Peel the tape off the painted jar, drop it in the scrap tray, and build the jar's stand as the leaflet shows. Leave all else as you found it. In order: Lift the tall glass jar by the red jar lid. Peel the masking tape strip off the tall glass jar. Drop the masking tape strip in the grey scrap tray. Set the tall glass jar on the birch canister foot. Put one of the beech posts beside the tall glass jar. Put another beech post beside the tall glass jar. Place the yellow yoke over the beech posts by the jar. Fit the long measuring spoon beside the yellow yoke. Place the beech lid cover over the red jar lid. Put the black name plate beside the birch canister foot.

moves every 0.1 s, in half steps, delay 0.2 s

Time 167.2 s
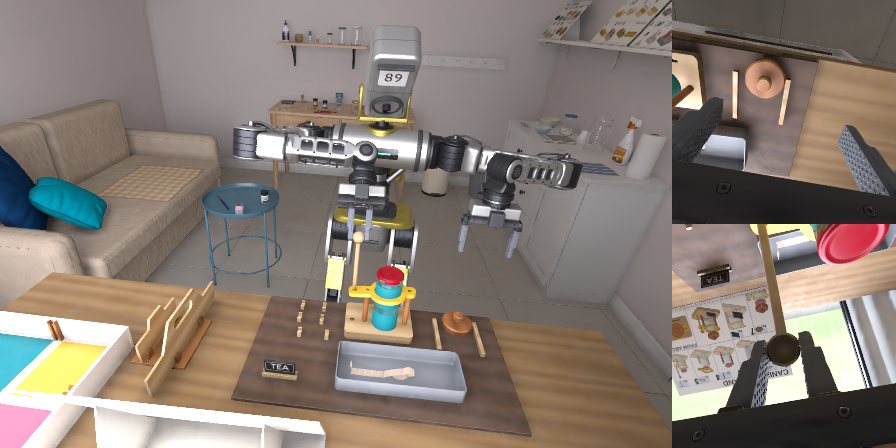C529 R519613436494568427600500491027e451571482 L600627448498600492598500482106e660587491

hold
R500500500
R499498499
hold
hold
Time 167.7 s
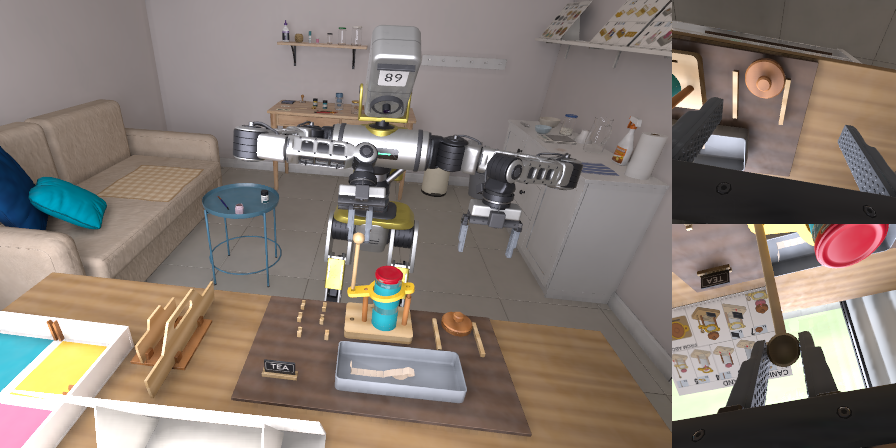C529 R519614436494568427600500491027e451572482 L600627448498600492598500482106e660587491

hold
hold
R500490500
R500480500
R501482499
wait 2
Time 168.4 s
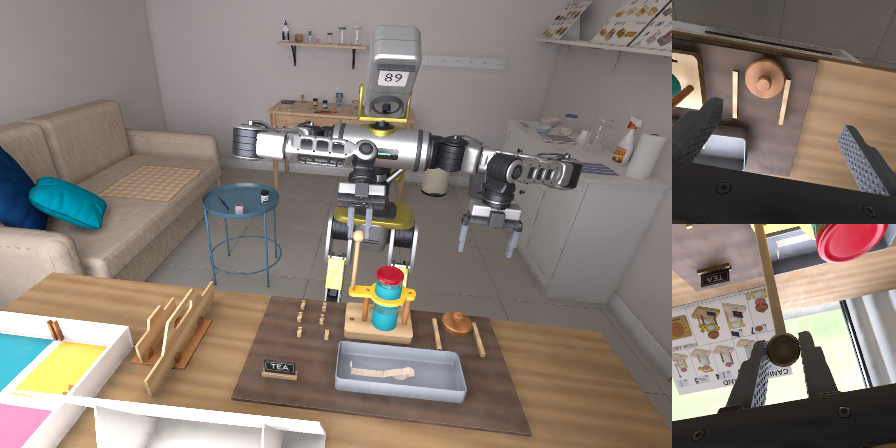C529 R519612436494569427600500491027e450571482 L600627448498600492598500482106e660587491

R501500501
hold
R501504501500500497500
R501508501500500494500
R500510500498500496500
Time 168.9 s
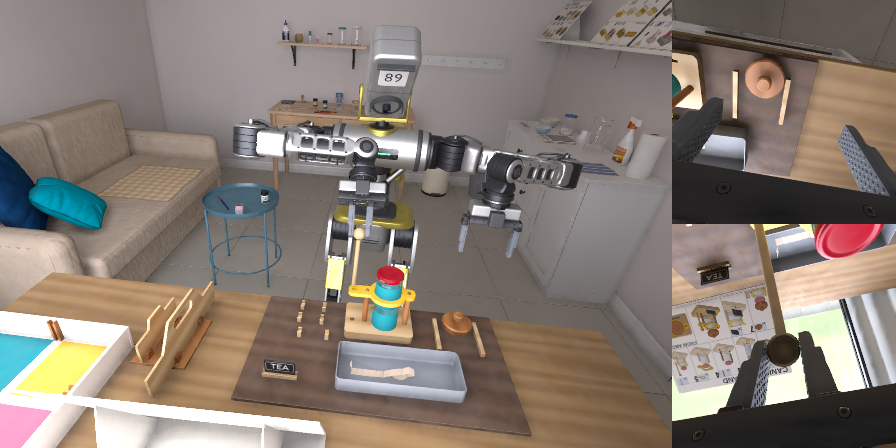C529 R519611436494568427600500491027e451570482 L600627448498600492598500482106e660587491

R500508500
R500508500
R500510500
R500512500
R500512500
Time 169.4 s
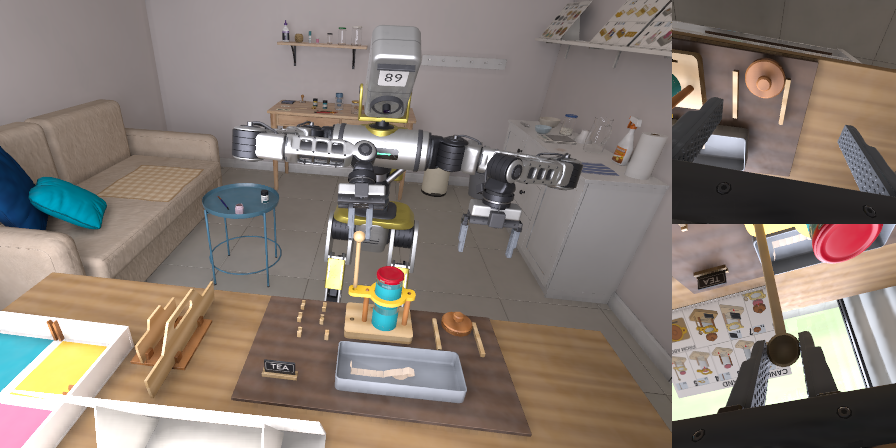C529 R519613436496568427600497491027e450572482 L600627448498600492598500482106e660587491

R500498500
hold
hold
hold
hold
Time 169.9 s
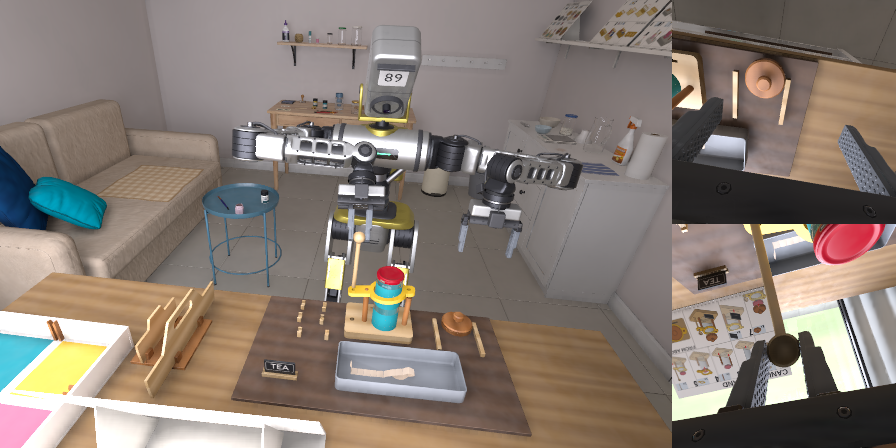C529 R519613436496568427600497491027e450572482 L600627448498600492598500482106e660587491

hold
hold
R500492500
R500484500
R500486500
hold
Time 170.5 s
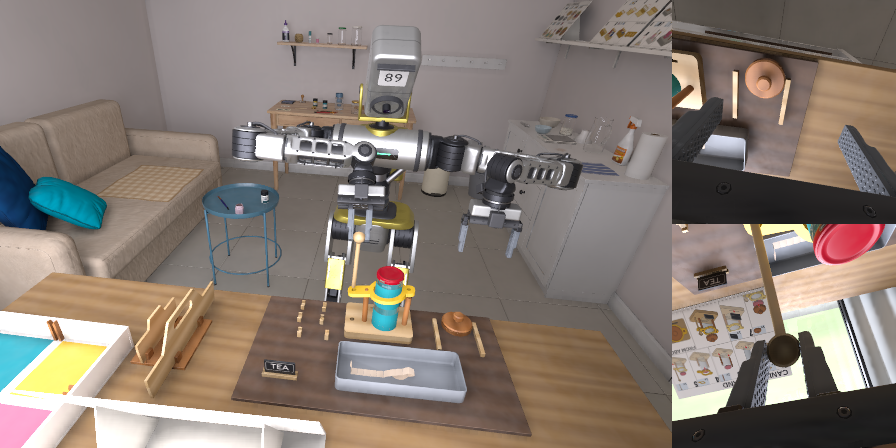C529 R519613436496568427600497491027e450572482 L600627448498600492598500482106e660587491

hold
hold
L477508493513476509460
L454516485524450519460
R500500500 L443522483528440523460
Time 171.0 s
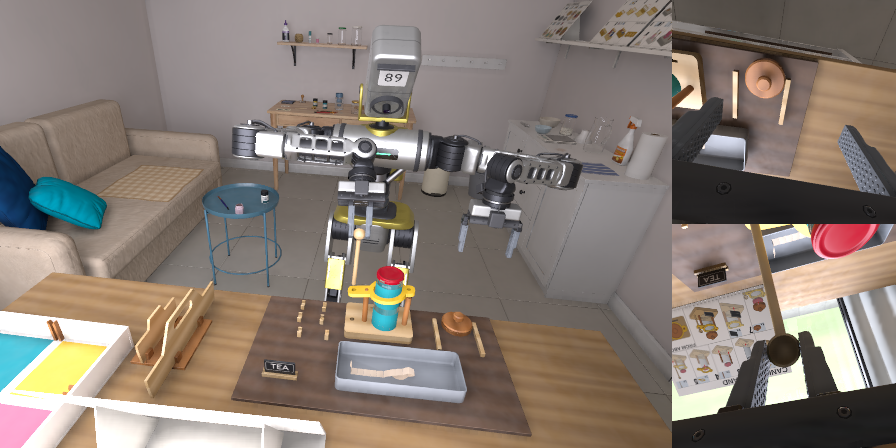C529 R519611436495568427600497491027e450571482 L600627448498600492599501484106e660587491

L443522486529440524486
L444520484529440524500
L444518481529440524500
L441518482528440523500
L441518482528440523500
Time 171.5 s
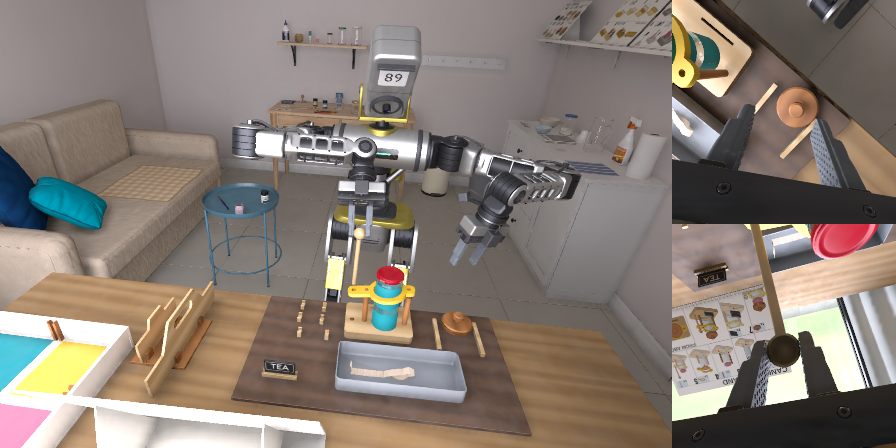C529 R519611436495568427600497491027e450571482 L585632443475596512590518540052e654590482

L442518480529438524500
L442518477529438524500e496512496
L444518476528440523500
L444516476528442523500
L448516477526444521500
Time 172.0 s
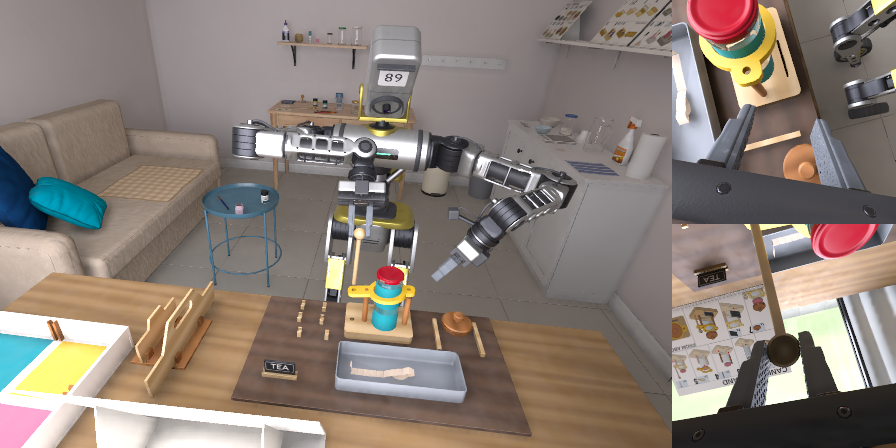C529 R519611436496568427600497491027e450571482 L569637437447584515548515586052e651594478

L457512479521450519500
L475508488512470511500
L491502498504490504500
hold
hold
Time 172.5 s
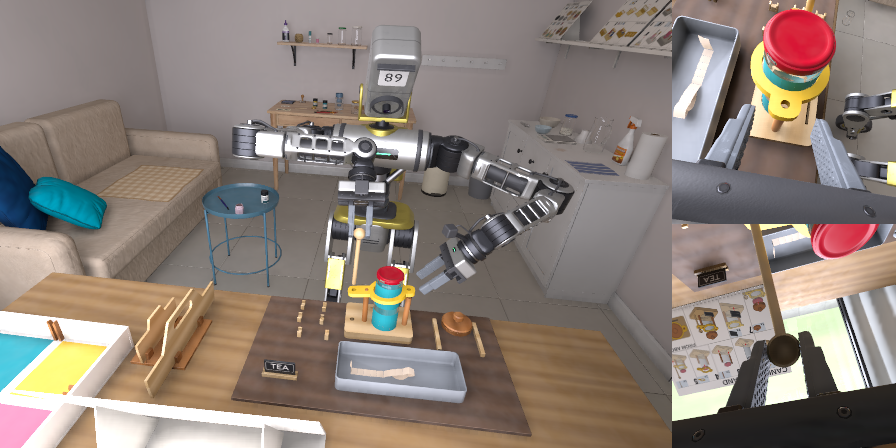C529 R519611436496568427600497491027e450571482 L558641433432573505509502600052e650598478

hold
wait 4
L487518502500500500494
L473534503
L470534503
L476524503
